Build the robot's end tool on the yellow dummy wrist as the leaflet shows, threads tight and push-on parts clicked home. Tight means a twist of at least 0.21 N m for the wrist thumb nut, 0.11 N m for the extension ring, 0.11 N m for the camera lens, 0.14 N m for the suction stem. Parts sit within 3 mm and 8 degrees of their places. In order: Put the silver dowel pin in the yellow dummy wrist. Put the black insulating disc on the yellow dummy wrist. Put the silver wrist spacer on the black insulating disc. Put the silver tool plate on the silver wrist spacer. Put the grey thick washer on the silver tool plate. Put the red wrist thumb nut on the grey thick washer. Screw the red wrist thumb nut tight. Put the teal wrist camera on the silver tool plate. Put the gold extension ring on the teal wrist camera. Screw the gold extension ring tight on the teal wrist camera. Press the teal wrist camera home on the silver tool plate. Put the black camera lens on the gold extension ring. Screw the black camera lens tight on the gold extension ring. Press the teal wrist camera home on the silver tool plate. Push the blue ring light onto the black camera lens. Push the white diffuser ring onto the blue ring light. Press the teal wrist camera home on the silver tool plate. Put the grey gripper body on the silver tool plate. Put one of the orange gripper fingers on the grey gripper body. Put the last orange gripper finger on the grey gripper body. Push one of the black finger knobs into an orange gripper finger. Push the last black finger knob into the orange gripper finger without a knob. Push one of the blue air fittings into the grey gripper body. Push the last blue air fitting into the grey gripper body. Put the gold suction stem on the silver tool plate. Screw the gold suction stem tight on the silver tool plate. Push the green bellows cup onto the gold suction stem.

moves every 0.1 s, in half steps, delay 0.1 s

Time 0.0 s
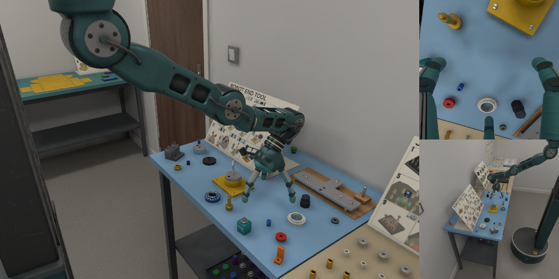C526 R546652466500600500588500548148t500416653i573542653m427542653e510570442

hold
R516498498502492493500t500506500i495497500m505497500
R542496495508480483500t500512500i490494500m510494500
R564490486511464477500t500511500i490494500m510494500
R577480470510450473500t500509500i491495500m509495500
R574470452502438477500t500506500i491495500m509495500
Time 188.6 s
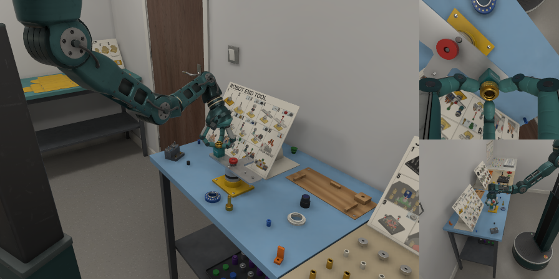C526 R509639520499600500416500554034t500475636i522513636m478513636e457588475

R500500500500392500500
R500500500500392500500
R500500498502394500500
R501500498502392500500
R501498498502416500500
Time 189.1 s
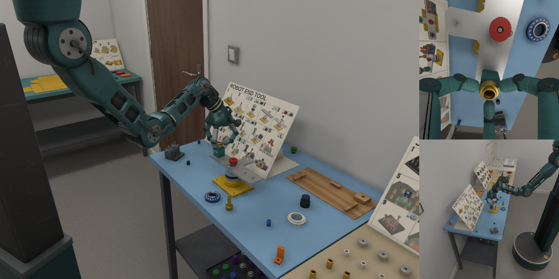C526 R509639520500600500410500456034t500475636i522513636m478513636e453598463

R502500500502460500500
R500500500500490500500
R500502500
hold
Rt500505500i496498500m504498500
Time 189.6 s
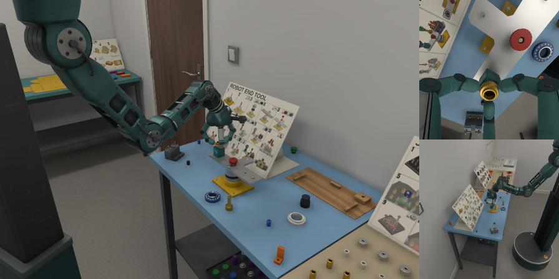C526 R509639520500600500419500441034t500475636i522513636m478513636e453599461

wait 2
Rt500503500i496498500m499500500
Rt500499500i499500500m501500500
Rt500500499i497498498m504498498
Rt500501499
Rt500501499i498499498
Ri499499499m502499499
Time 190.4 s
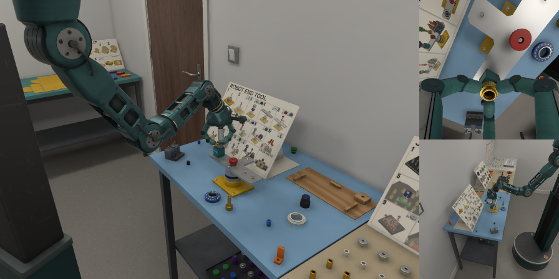C526 R509639520500600500419500441026t500479636i518510636m481511636e453599461

R500500500i498499499
Rt500501499m503498498
R500502500
R500502500500524500500
R500502500500566500500
R500502500500598500500m502498499
R500502500500606500500
R500502500498608500500t500502500i497498499m503498499
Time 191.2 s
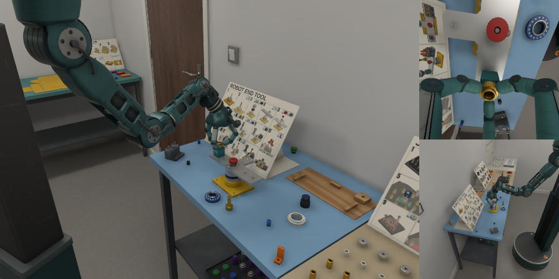C526 R509639519500600500400500510026t500478635i518510636m481511636e453596467

R500502500498608500500t500502499i497498498m504497498
R500502502500608500500i496497498m504497498
R500502502500608500500t500502499i497497498m504497498
R502500501498608500500m504497498
R502500501498608500500m504497498
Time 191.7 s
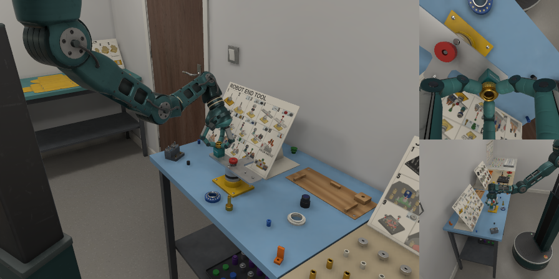C526 R509639520500600500447500585025t500479635i518510635m482511635e462580481

R502502500500584500500m504497498
R502502500500540500500i497497498m503497498
Ri497497498m503497498
Ri496497498m503497498
Ri496497498m503497498
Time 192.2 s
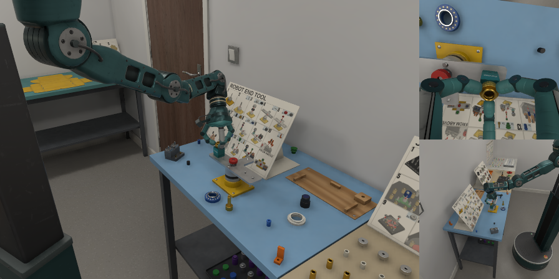C526 R509639520500600500483500598025t500479635i518510635m482511635e467570485

R502502500t500501499i498498499m502498499
Rt500499500i499500500m501500500
Ri501500500m499500500
Rt500498500i501501500m498501500
Rt500498500i502501500m498501500
Rt500498500m498501500
R500500500
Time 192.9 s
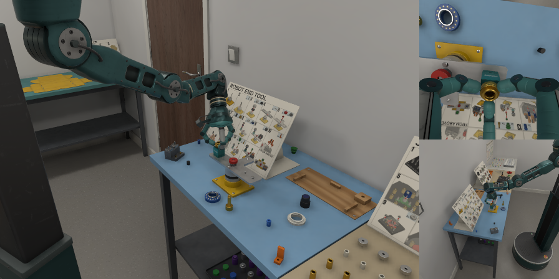C526 R509639519500600500482500598030t500476635i520512636m480512635e467570485

Rt500499500i501501500
R500500500500476500500
R500500502500434500500
R499500502500404500500
R498498499500394500500t500499501m499500501
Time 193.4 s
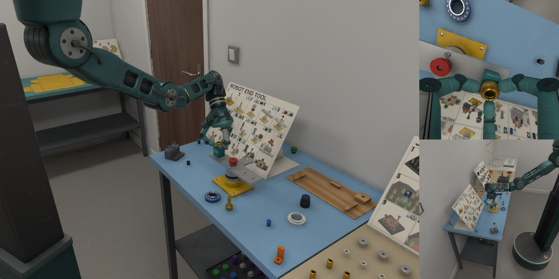C526 R509639520500600500444500583032t500475635i522512636m479512635e462580480

R498498499500392500500
R500500498500392500500i501500501
R500500498502392500500
R500500498502392500500
R500500498500392498500
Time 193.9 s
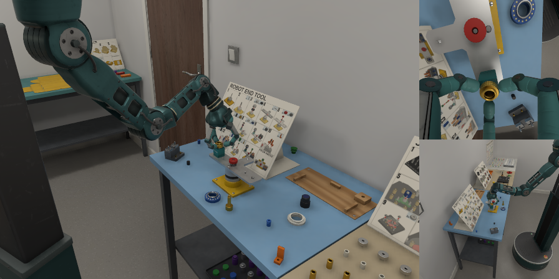C526 R509639520499600500400499495034t500475636i522513637m478513636e453596467

R500500498500392498500
R502500500502418500500
R502500500502460500500
hold
R500500500
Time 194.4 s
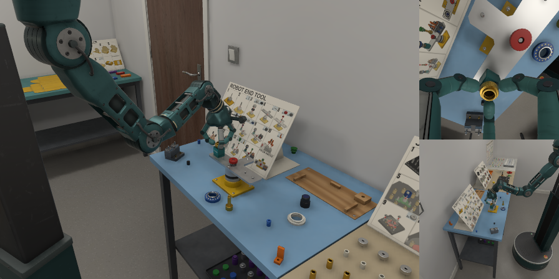C526 R509639520501600500419501441034t500475636i522513637m478513636e453599461

hold
Rt500505500i495497500m504498500
hold
Rm504498500
Rt500500501i499500500m500500499
